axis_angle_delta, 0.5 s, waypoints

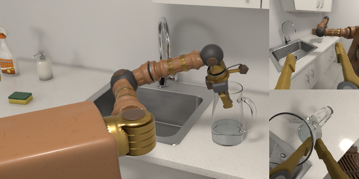R 271 -629 346, 12 -34 -93, -87 42 -27, 3. L 438 104 513, -5 -99 -10, -97 3 25, 100. Camera -903 0 1034, 88 -23 -43, -29 -95 -8

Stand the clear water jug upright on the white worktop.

right position: 0.1 0.0 -0.5; rotation: 0.39 0.92 0.01 0.6; gripper: 4.3
left position: 0.0 0.0 0.0; rotation: 0.21 -0.15 0.97 0.1
